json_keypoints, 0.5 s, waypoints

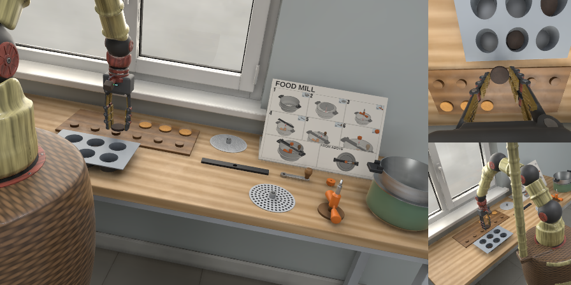R 590 284 80, 0 0 -100, -47 89 0, 48. Base. Camera -222 -603 668, 76 46 -47, 57 -81 13
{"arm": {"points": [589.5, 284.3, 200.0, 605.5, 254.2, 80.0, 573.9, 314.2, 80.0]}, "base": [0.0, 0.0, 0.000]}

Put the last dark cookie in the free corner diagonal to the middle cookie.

{"arm": {"points": [495.0, 212.2, 199.1, 509.1, 182.8, 79.0, 478.7, 241.3, 79.2]}, "base": [0.2, -0.3, 0.000]}
